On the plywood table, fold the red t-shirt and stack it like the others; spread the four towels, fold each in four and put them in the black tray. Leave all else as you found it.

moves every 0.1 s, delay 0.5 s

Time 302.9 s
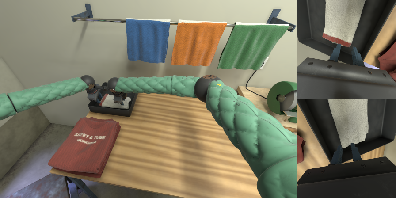C542 R456666430505593536514464592035e568584362 L412667437505593536486536408035e339585314 E500541

R504485498504500499500 L504485498
R502494499501500500503 L502493499
R501499499500500500500 L501498499501500500500
hold
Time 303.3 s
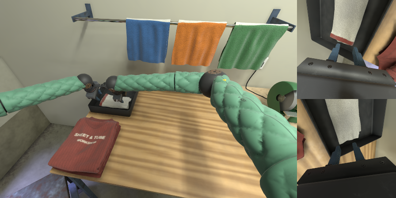C541 R457657429507589546513454588038e572578364 L414657435507589546487546412040e335583310 E500541

hold
hold
hold
hold
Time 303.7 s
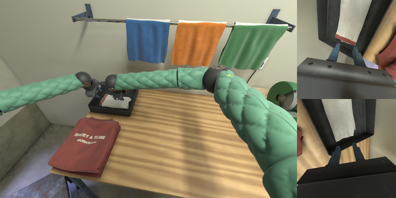C541 R458652429507587549513450586040e573576364 L415652435507587549487550414040e334582309 E500541

R501497498
L500498499
hold
R501498499
hold
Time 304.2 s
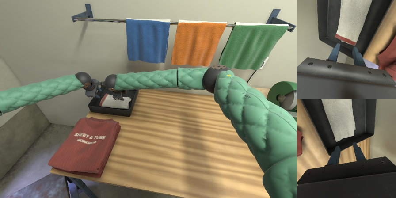C541 R458652428508587550512450586041e573576364 L415652435507586550487550415040e334582309 E500541

R502497499501500500500 L502498498501500500500
R508495496506500499500 L506495496506500499500
R514492493512500499503 L510491494511500498503
R517489493514500498500 L512489493514500498500
R517489493515500498500 L514489493515500498504
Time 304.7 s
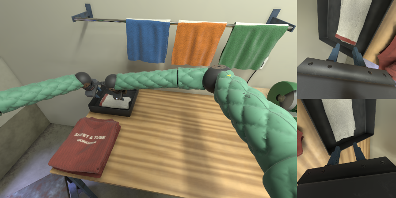C541 R458652428508587550512450586041e573576364 L415652435507586550487551415040e334582309 E500541

R517490494515500498500 L514489495515500498500
R517491495514500498500e505495500 L514490496514500498500
R518489496514500498500e505495500 L515490496514500498500
R519488496514501498503e507499499 L515488496515500498500
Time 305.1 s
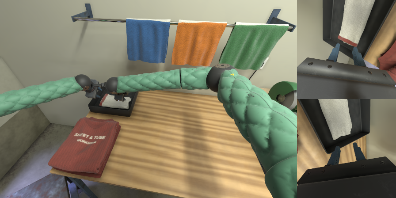C542 R463649426509579561511438578044e578574364 L418650433509579561489562422043e332584304 E500541

R519489495515501498500e506500499 L516488495515500498500
R518488495515500498500 L516487495515500498504
R518489496515500497500 L517488496515500498500
R519488496515500497503 L517488497515500498505
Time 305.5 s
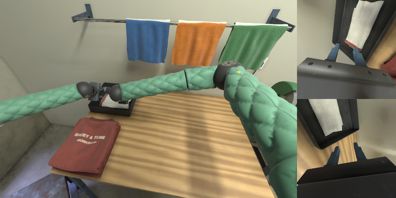C541 R471645425511561578509421560047e583570364 L425645431511561578491579439044e330589301 E500541

R520488497514500498500 L518488497515500498500
R520488497514500498500e506498499 L518487497515500498500
R521487498515500498500e503495500 L520487497515500498500
R521486499515500498500 L521486498515500498503e514525504
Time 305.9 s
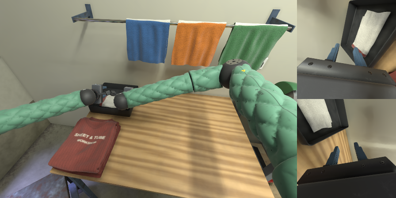C541 R477641423513544589507410544047e587569363 L430641430513545588493589456048e331597298 E500541

R523486499514501498500 L523486499515500498500e517526505
R523485500514501498504 L523484500515500498500
R522485500515500498500 L524486500515500498500
R522485500515500498505 L523486500515500498503
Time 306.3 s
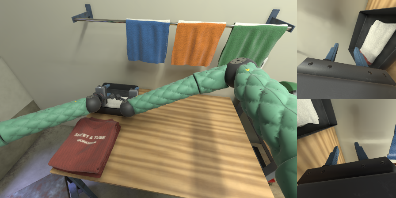C541 R487635423514521597503402521050e591566363 L439636429514522597497598479052e334607296 E500541

R522486501515500498500e509508497 L522486501515500498500
R520486501515500498500e513517495 L521485501515500498500
R519487501514500498500e517522493 L519486501515500498500
R518486502515500497500e515522493 L518486502515500498500
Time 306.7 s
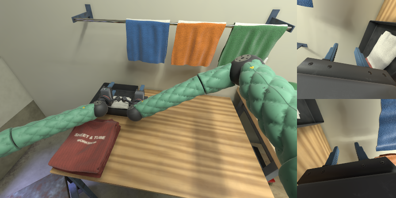C541 R495631423514502599501400502054e595564362 L447631430515502599499600498052e341618297 E500541

R516488502515500498500e513523493 L517488502514500498500
R516487503514500498500e514523492 L516487503514500498500
R514488503513500498500e513521492 L514487503513500498500
R514488504514500498500e511522492 L514487504513500498500
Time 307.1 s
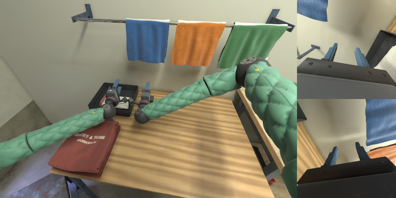C541 R503625424514480597498402480055e602568360 L456625431514480597503598520055e349628299 E500541

R514488504514500498500e509523492 L514488505514500498500
R514488505513500498500e507520493 L513488505514500498500
R513488506514500498500e506520493 L513488505514500498500
R511489506514500498500e504521493 L512488506513500498500
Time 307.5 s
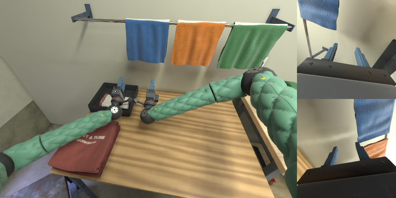C541 R509620425513461591494408461055e609576356 L462620432514461591506592539055e357635302 E500541

R511489506513500498500e503522493 L511488507513500498500
R510490506512500498500e501520494 L510489506512500498500
R507493503508500499500e498514497 L506493503508500499500
Re497507499
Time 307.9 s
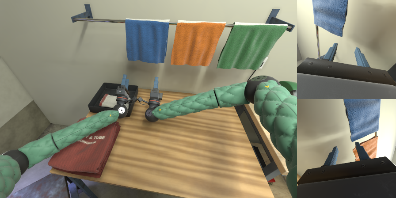C541 R515616428512442581492418443055e613584353 L467616435512442581508582557055e366638307 E500541

hold
L500498498
hold
hold
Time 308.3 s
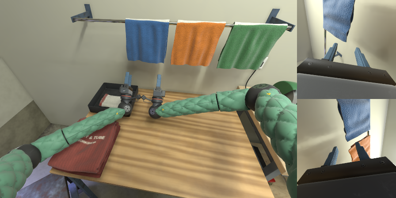C542 R518612431511429570490429430055e615590350 L471612438510429570510571570055e372639313 E500541

R500499500
R500499500 L500499500
R500499499 L500499499
hold
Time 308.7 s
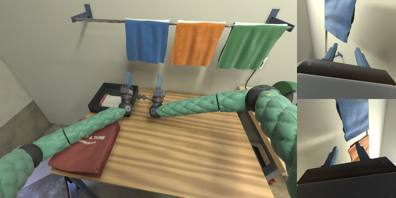C541 R518612431511429570490429430055e616590350 L471612438510429570510571570055e373639313 E500541

hold
hold
R502491507e499508498 L501491507
R503484515e501512496 L502484516
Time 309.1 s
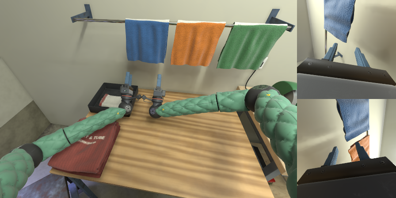C541 R518612431511429570490429430055e615590350 L471613438510429570510571570055e373639313 E500541

R504482517 L503480518
R504484516 L503482517
R503482515 L503482516
R502483514 L502482514
R503483514500500499500 L502483514
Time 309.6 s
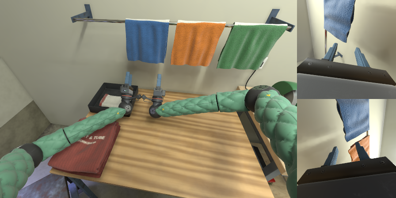C541 R519609435511429570490429430055e617592349 L471609442510429570510571570055e374637316 E500541

R503483514 L503484514
R503484514e493493505 L503483514
R503485513e491494506 L503484513
R502487510 L502487510
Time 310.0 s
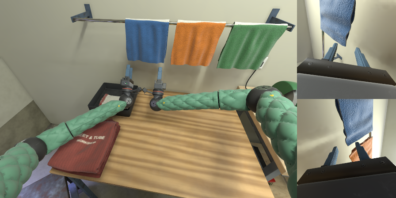C542 R520603441511429570490429430055e617589349 L472602449510429570510571570055e377635320 E500541

R501490506500500500488 L502490506500500500487
R500493501 L501494501
R500496498500500500480 L500496498500500500479
R500498497 L500497496
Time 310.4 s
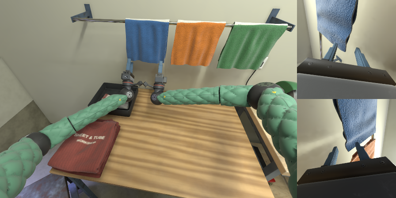C542 R521597447510429570489429430055e616585351 L473597455510429570510571570055e380632325 E500541

R500498496500500500490 L500498496500500500490
R500498495500500500490 L500499496500500500490
R500498495500500500491 L500498495500500500491
R500498497500500500491 L500498496500500500491
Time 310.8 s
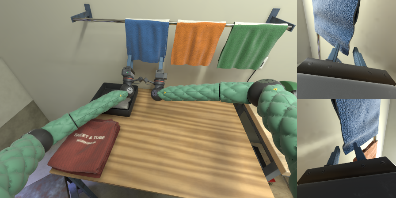C542 R521594450510429570489429430028e616584351 L473593457510429570510571570028e380631326 E500541

R500498497501500500495 L500498497500500500492
L500498498
R501499499500500500500
hold
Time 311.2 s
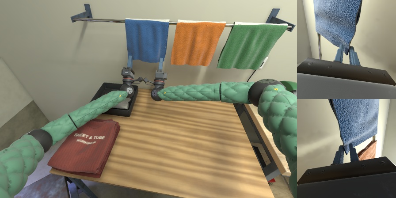C542 R521594448510429570489429430009e617584350 L473593456510430570510571570008e380631325 E500541

hold
R500498498500500500490
hold
hold
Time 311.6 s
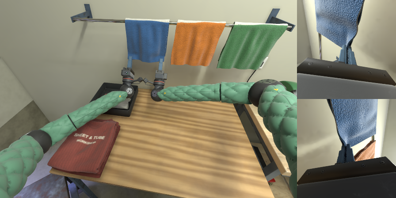C542 R521593448510429570489429430003e617584350 L473593455510430570510571570003e380631325 E500541

hold
hold
hold
R500498498 L500498498
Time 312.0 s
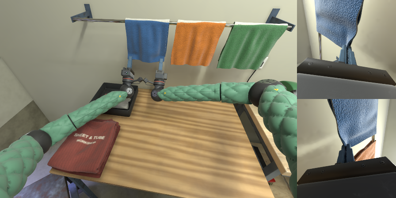C542 R521593448510429570489429430003e617584350 L473593455510430570510571570003e379631325 E500541

hold
hold
hold
hold
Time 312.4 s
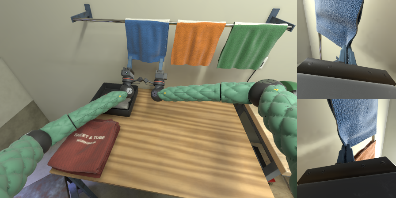C542 R521593448510429570489429430003e617584350 L473593455510430570510571570003e380631325 E500541

hold
hold
hold
R499498487497500501500 L499498488497500500500
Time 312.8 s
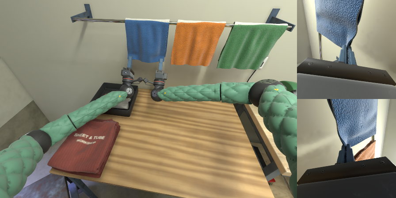C542 R521593448510429570489429430003e617584350 L473593455510430570510571570003e379631325 E500541

R498498476493500501500e507501496 L496497476494500501500e486503488
R498496470492500501500e509499496 L495495470493500501500e481502485
R497494469492500502500e508500496 L495495469492500501500
R497496469492500502500 L496496469492500501500
R496495469492500501500 L496495469492500502500
R496491468489500502500e509500495 L495491467489500502500
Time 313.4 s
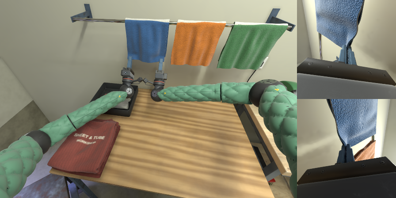C542 R520594443511433574490425434003e620584349 L472593450511433574510574566003e375632321 E500541

R495486466486500502500e509495496 L495485465486500502500
R494479463485500502500e509492497 L496479463485500502500e475482491
R495475461485500503500e508492497 L496474462485500502500e474475496
R496471462485500503500e505490499 L495471463485500502500e475471499
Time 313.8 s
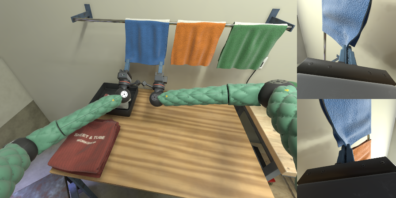C541 R519592430512443581492418444003e626583347 L470592438512443581508582557003e366633313 E500541

R496472465486500502500e502490501 L496473465485501502500e478470501
R496472467485500502500e500489502 L496472467484500502500e481468505
R496474470484500502500e498490503 L497473470484500503500e485467508
R497472471484500503500e496490504 L497472471484500503500e489466510
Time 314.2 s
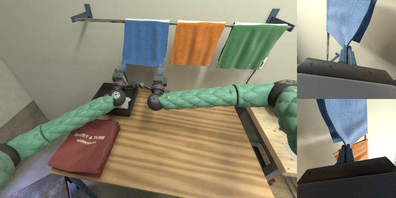C541 R517586417513460591494408461003e631579345 L468585424513460591506591540003e354626308 E500541

R497470471484501503500e493489506 L497470472484500502500e491466511
R497470471484501502500e492490507 L498470472483500502500
R497470473484500502500e491490507 L498471473483500502500
R497470474484500503500e489488508 L498470474484500502500
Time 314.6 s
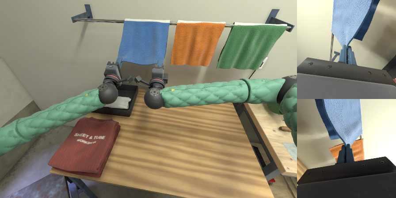C541 R514573401514485598498401486003e632574346 L465572409514485598502599515003e345612309 E500541

R498470475485500503500e488485508 L498470475484500503500
R498472477486500502500e492462506 L499471477485500503500
R499474479487500502500 L500474479486500502500
R499473479486501502500 L500473478486500502500
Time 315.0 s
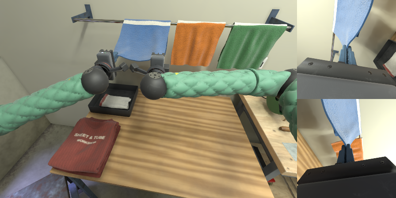C541 R513561389514510598501400510003e628569349 L463560397514509599499600491003e341597314 E500541

R499473478484501502500e504429494 L500473477485500502500
R500467476484500503500e504431489 L499467477484500502500
R500468475483500503500e503456491 L500467476483500502500
R501473480486500502500e502470493 L502473481487500502500
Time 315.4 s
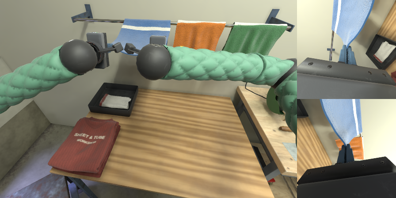C541 R511551381514528595504404528003e624556352 L462551388514528595496596472003e342583320 E500541

R501487489e502484495 L502486490493500502500
hold
R501500500499500500500
hold
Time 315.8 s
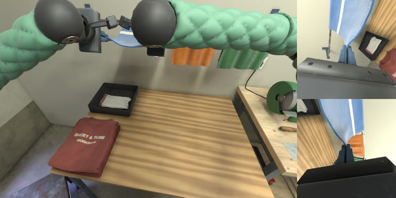C541 R511538371513549586508413548003e624528349 L462538379513549586493587452003e347569328 E500541

hold
R501498497
hold
R502498497 L503498497
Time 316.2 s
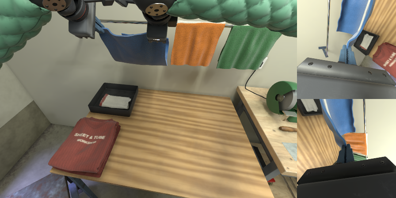C541 R510533368512557581508418556003e624523348 L461533376512557581492582444003e348565331 E500541

hold
hold
hold
hold
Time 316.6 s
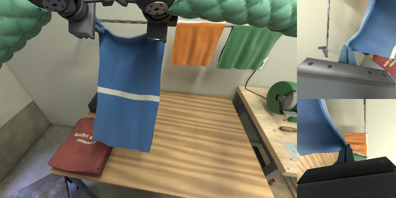C541 R510533368512557581508418557003e624523347 L461533375512557582492582444003e348565330 E500541

L502498498
hold
hold
R505501502e508504497 L503500502499500500500
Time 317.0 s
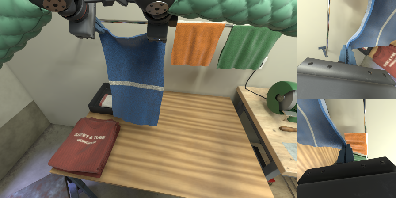C541 R510533368512557581508418557003e624523347 L462533375512557581492582444003e348565331 E500541

R507503506499500501500e513498492 L505502506
R509504510e517492488 L507504509499501500500
R510505511e518491487 L508505511499501500500
R511506512499499500500e518489485 L509506513499500500500
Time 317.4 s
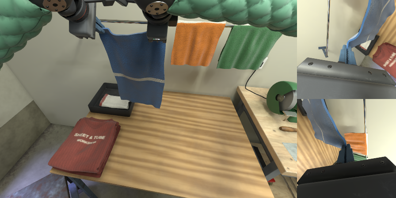C541 R510533368512557581508418557003e624523347 L462533375512557582492582444003e349565331 E500541

R511508514e518487484 L509508515499500500500
R513509517498500501500e516493486 L511509517498500500500
R514510521e516506491 L512510521
R516513526498500500500e515516495 L515513526499500500500
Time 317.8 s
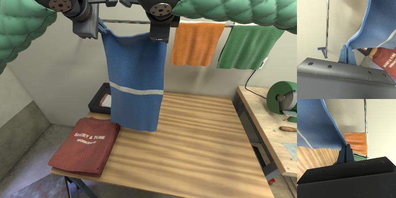C541 R513535371512558581509418557003e630518342 L463535379513558581491582443003e350567332 E500541

R518516529e515520496 L517515529499500501500
R519517532499500501500e514522496 L519516532499500501500
R519517533499500501500e514521496 L520517533499500500500
R519518533498500500500 L519518533499500500500
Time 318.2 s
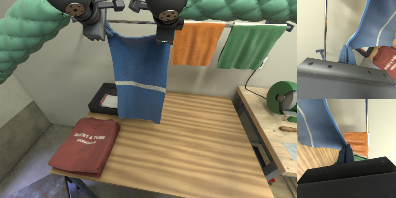C541 R518539379512559580509420559003e637515337 L467539386513560579492580441003e354570335 E500541

R518517532 L518517532499500500500
R516516530499500500500 L517516530499500500500
R515516529499500501500e506528502 L516516529499500500500
R514516528e505526502 L515516528499500500500
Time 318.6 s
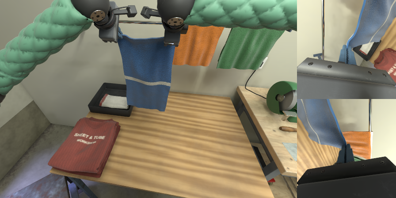C541 R526547394511561578510421561003e644522334 L475547402512561578491579439003e361574340 E500541

R514517527499500500500e504518501 L514517526499500500500
R514515525 L514515525
R512514523 L512514523499500500500
R510513520 L511513520
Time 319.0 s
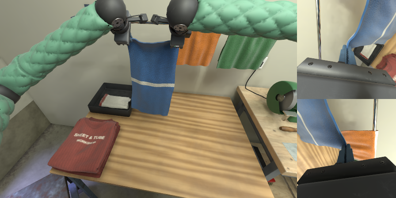C541 R533555409511563577510422562003e648530332 L483555416512563577491578438003e369578344 E500541

R508511516499500500500 L508510516
R505507511 L505507511
R502504507 L503505507
R501502504 L501503504
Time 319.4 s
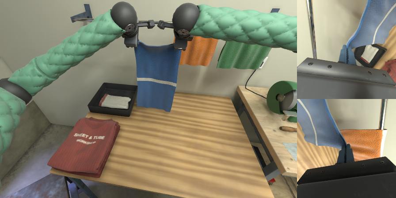C541 R539562419511564576510423563003e650536331 L488562426512564576491577437003e375581347 E500541

R500501502 L500502502
R500500501 L500500501
hold
hold
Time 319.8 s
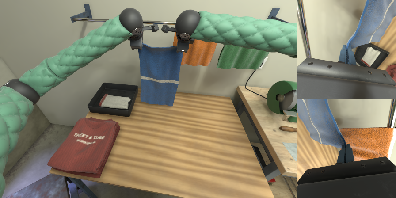C542 R542567426511565575510424564003e650539331 L492567433512564576491577436003e379582349 E500541

R498498498
hold
hold
R498498499 L498499498
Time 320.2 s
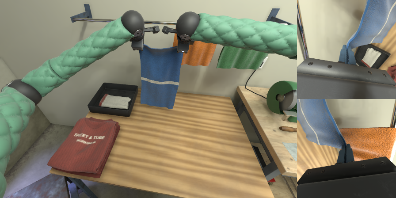C541 R543568427511564576510424564003e650539331 L492568435512564576491577436003e379583349 E500541

R497498499 L496499499
R496498499
hold
hold
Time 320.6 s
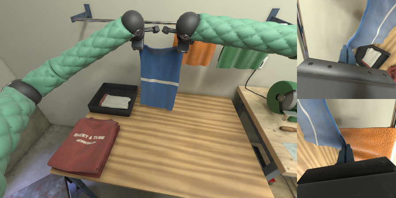C541 R543568427511564576510424564003e650539331 L492568435512564576491577436003e379583349 E500541

hold
hold
hold
hold
